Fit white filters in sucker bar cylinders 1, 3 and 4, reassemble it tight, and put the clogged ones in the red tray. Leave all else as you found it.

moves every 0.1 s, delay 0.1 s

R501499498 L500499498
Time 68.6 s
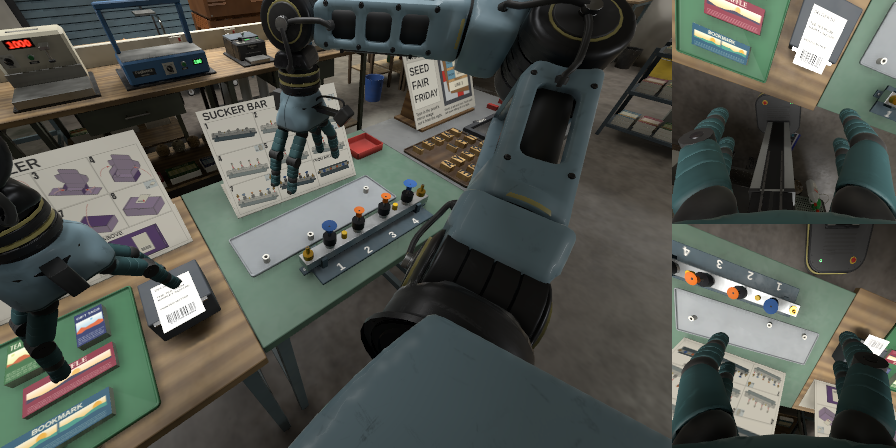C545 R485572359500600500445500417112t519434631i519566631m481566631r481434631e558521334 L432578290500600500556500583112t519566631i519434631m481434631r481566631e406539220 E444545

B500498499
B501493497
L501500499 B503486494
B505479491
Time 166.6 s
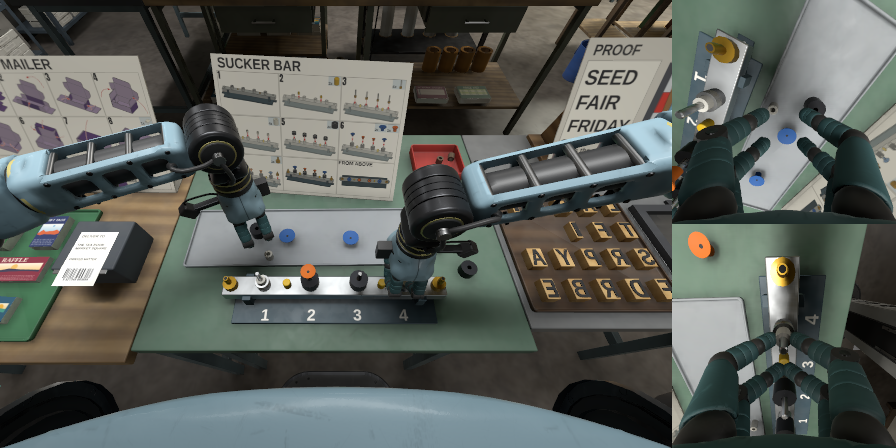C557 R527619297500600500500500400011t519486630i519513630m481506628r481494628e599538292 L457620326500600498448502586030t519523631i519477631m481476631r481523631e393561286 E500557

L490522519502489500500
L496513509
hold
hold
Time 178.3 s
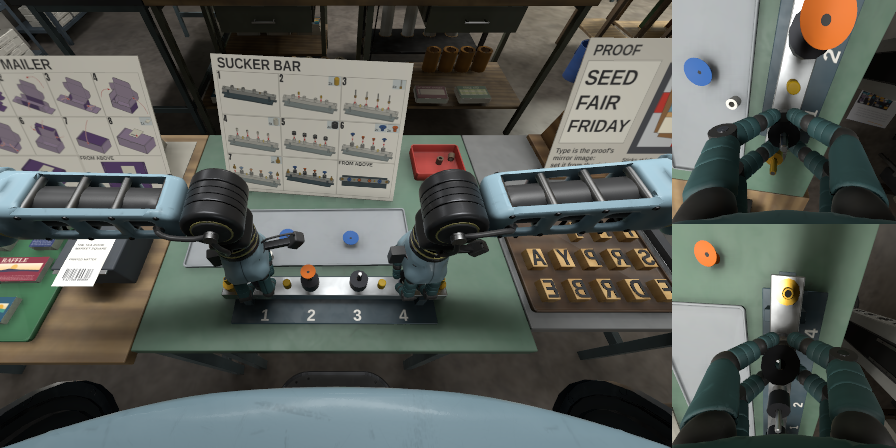C557 R532619297500600500497500400008t519487631i519512630m481512631r481488630e606550287 L465619297500600500511500401005t520510628i519489629m481489629r481511630e390554284 E500557

R501499499500576500500 L501500498500577501500
R501499499500576500500 L501500498500577501500
R501500499500572500500t500493500i500507500m500507500r500493500 L501499498500572501500t499496499m500510496r500489495
R500499499500552500500t500491500i500509500m500508500r500491500 L500499498499552500500t499499500i500506498m500505498r500494497
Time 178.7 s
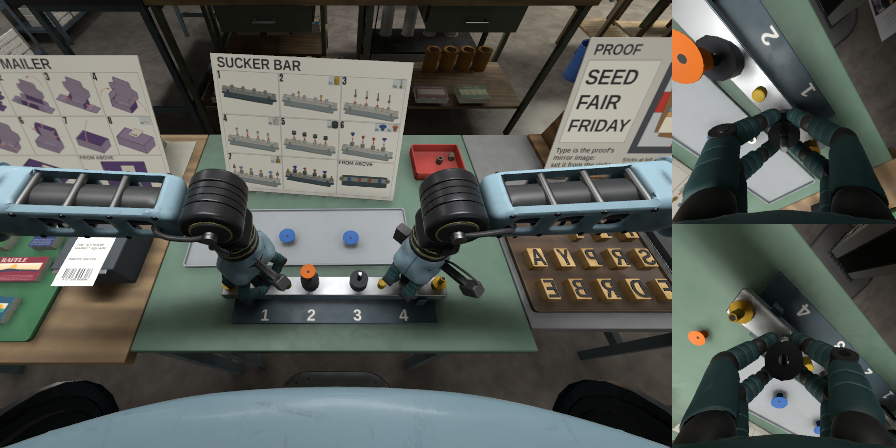C557 R532619297500600500421500439010t519487631i519513631m481513631r481487631e606551287 L465619297500600501429500430005t520510628i519489629m481489629r481511630e390552284 E500557

R500499499500528500500 Lt499506502i500497501m500496501r500503500
Rm500504500 L500498498500510500500t499510502i500490502m500491502r500509501
R500499498 Lt499511502i500489502m500490502r500510501
Lt499509502i500490502m500490502r500509502
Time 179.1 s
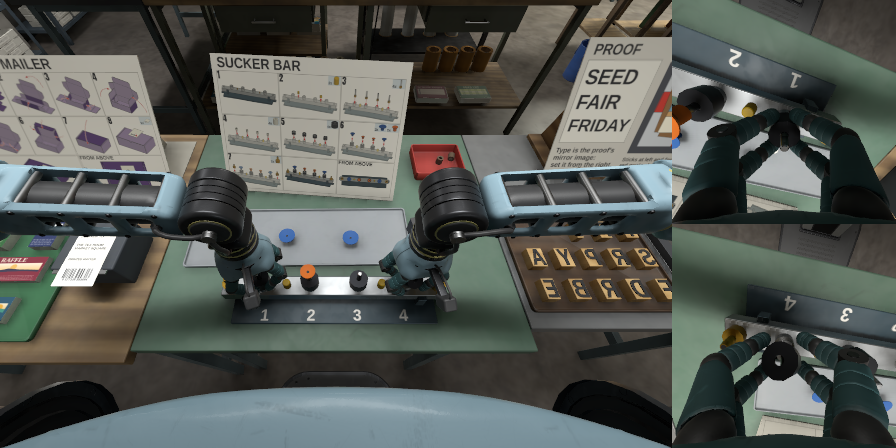C557 R532619297500600500402500480027t519478631i519521631m481521631r481479631e606553286 L464619297500600500405500468013t519515630i519486630m481486630r481515630e390551284 E500557

R500499499500500500500 Lt500503501i500495501m500494501r500505501
Li500499500m500498500r500501500
Lm500501500
R500500499 L500500499
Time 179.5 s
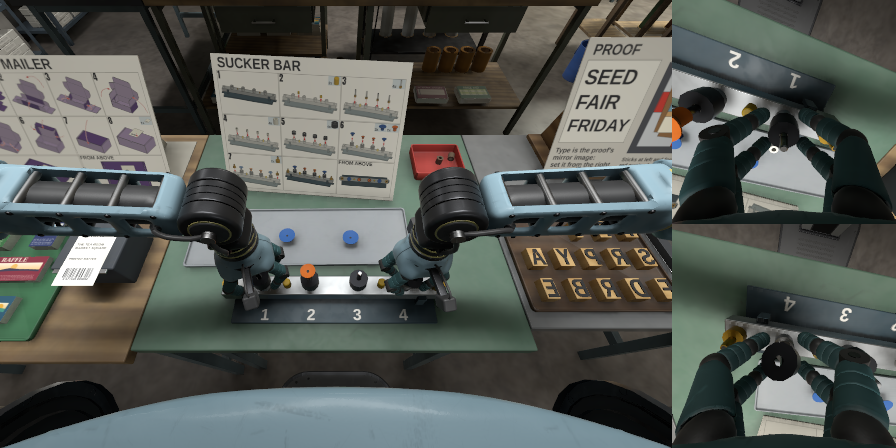C557 R532619298500600500402500481028t519478631i519522631m481521631r481479631e606553287 L464619297500600500405500468029t518522632i519478632m481477631r481522631e390551285 E500557

R500500498500496500500 L500500499500496500500
R500500498500475500500e499495501 L500500499500475500500e500498501
R500500499500451500500 L500500499500451500500
R500499499500433500500 L500499499500433500500
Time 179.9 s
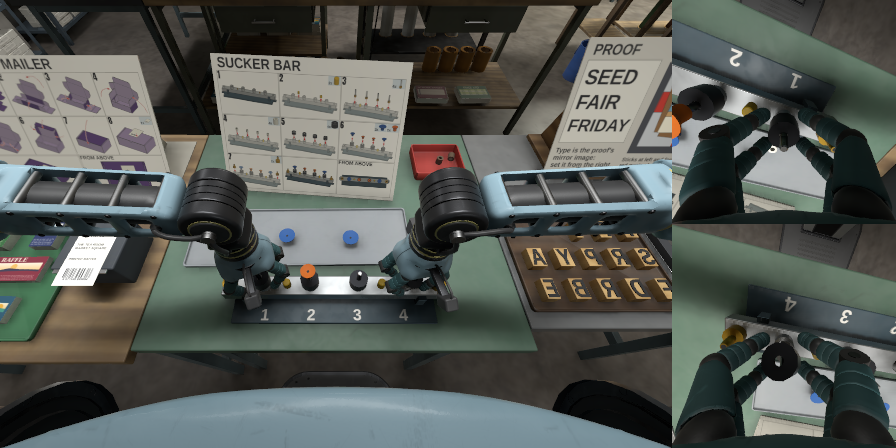C557 R532619297500600500404500473028t519478631i519522631m481521631r481479631e606552287 L464619297500600500408500461028t519522631i519478631m481479631r481522631e390551285 E500557

R500499499500426500500 L500499499500426500500
R500499499500424500500e500494501 L500499499500424500500
R500500499500423500500 L500500499500423500500
R500500499500423500500 L500500499501423500500
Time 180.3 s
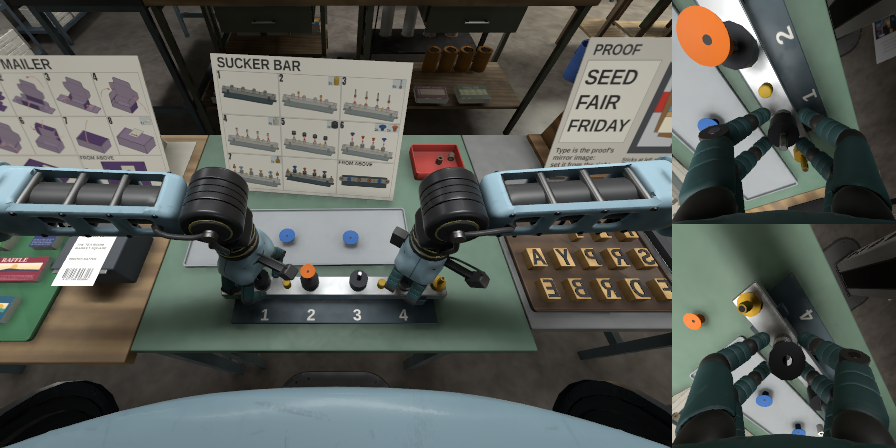C557 R532619297500600500463500407028t519478631i519522631m481521631r481479631e606550287 L464619297500600500475499403028t519522631i519478631m481479631r481522631e390553285 E500557

R500499499500423500500 L500500499501423500500e499504499
R500499499500423500500 L500499499501423500500
R500499499500423500500e499493501 L500499499501423500500
R500500499500423500500 L500500498500423500500
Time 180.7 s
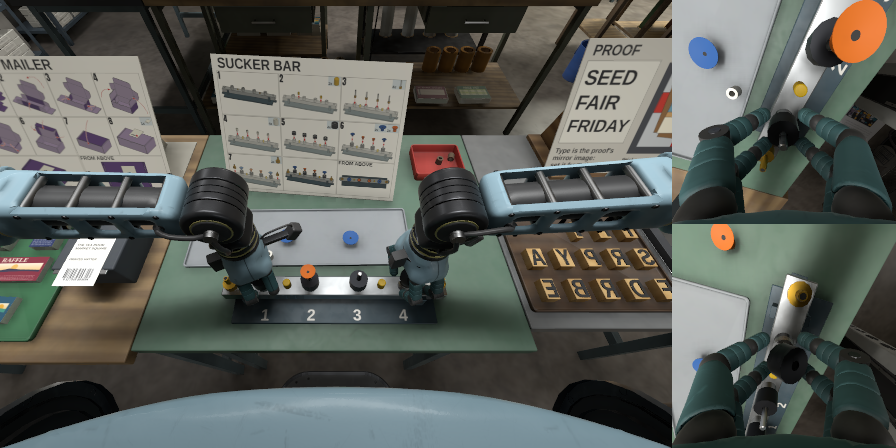C557 R532619297500600500540500408028t519478631i519522631m481521631r481479631e606550287 L464619297500600500551500414028t519522631i519478631m481479631r481522631e390554284 E500557

R500500499500423500500 L500500499500423500500
R500499499500423500500 L500500499501423500500e498503499
R500499499500423500500e499493501 L500499499501423500500
R500499499500423500500 L500499499501423500500
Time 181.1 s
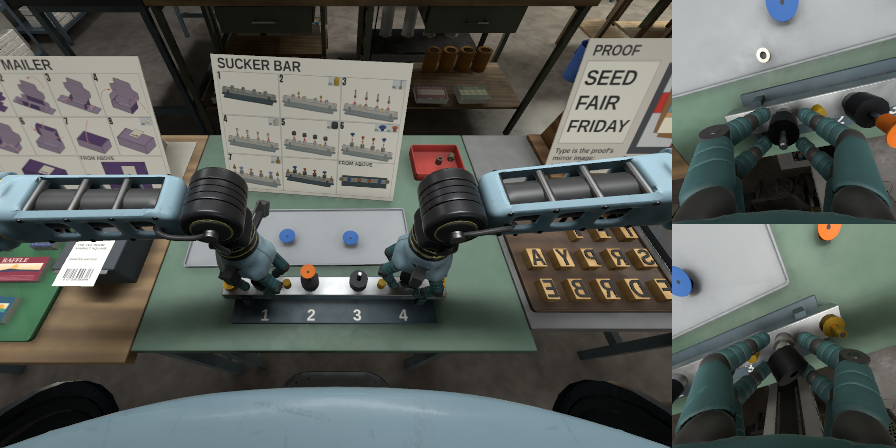C557 R531619297500600500596500474028t519478631i519522631m481521631r481479631e605548288 L464619297500600499599500487028t519522631i519478631m481479631r481522631e390556284 E500557

R500499499500423501500 L501499499500423500500
R500500499500423501500 L500500499500423500500
R500500499500423500500t500504500i500496500m500495500r500504500 L500500499500423500500t500494500i500505500m500505500r500495500
R501500499500423500500e499495501 L500500499500423500500e499505499
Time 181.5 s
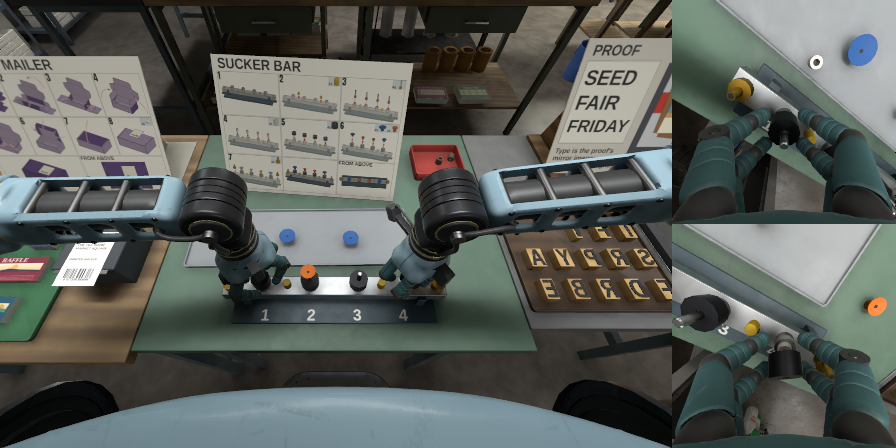C557 R531619297500600500581500559028t519478631i519522631m481521631r481479631e605546288 L465619297500600500572500569028t519522631i519478631m481479631r481522631e390558283 E500557

R500499499500423500500t500504500i500496500m500495500r500504500 L500499499500423500500t500494500i500505500m500505500
R500499499500423500500t500504500i500496500m500495500r500504500 L500499499500423500500t500495500i500505500m500505500r500495500
R500499499500423500500t500504500i500496500m500496500r500504500 L500500498500423500500t500498499i500501500m500501500r500499500
R500499499500423500500t500504500i500496500r500504500e498495501 L500500498500423500500t500496498i500505498m500505498r500495498e501505499
